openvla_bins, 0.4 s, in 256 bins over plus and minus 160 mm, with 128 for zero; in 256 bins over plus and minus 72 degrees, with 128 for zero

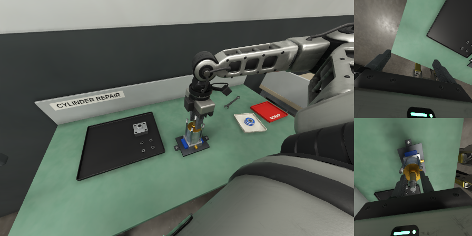R 70 15 453, 0 71 70, 35 66 -66, 36. L -409 105 213, 0 71 71, 84 -38 39, 110. Base. Head -33 45. Camera 478, 0 -71 -71

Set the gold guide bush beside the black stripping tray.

128 134 134 128 128 128 0 128 128 128 128 128 128 255 128 128 128 128 128
